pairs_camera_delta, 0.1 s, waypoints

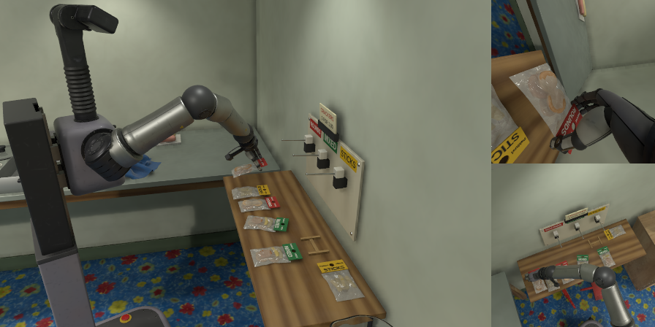R 44 2 1462, 46 77 43, -18 -40 90, 64, tips 12 2 104, 18 78 105, 4 79 105, -10 78 102. Base. Camera 688, -2 -91 -41

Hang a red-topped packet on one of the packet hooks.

position x=-6 y=-18 z=-47 rotation rx=+2.6 ry=+7.3 rz=-15.2 grip=-14 thumb thumb_x=+0 thumb_y=+10 thumb_z=+1 index index_x=+0 index_y=-6 index_z=+0 middle middle_x=+0 middle_y=-2 middle_z=+0 ring ring_x=+0 ring_y=-2 ring_z=+0 | base forward=+0 left=+0 turn_left=+0.0
